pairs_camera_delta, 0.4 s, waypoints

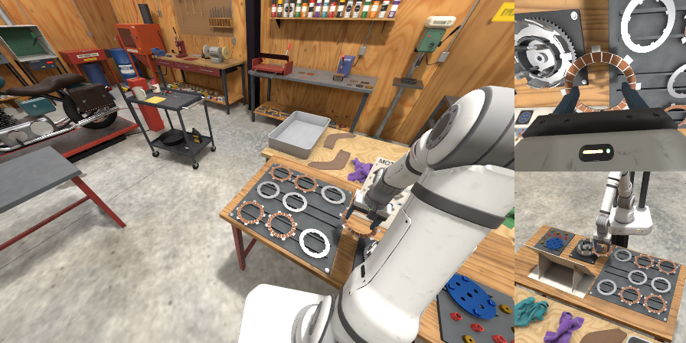R 407 197 681, 0 74 67, -86 -34 37, 80. Base. Camera 1584, 0 -74 -68

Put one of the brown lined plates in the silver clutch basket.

position x=+55 y=+48 z=-59 rotation rx=-0.5 ry=+0.8 rz=+0.8 grip=+3 | base forward=+0 left=+0 turn_left=+0.0
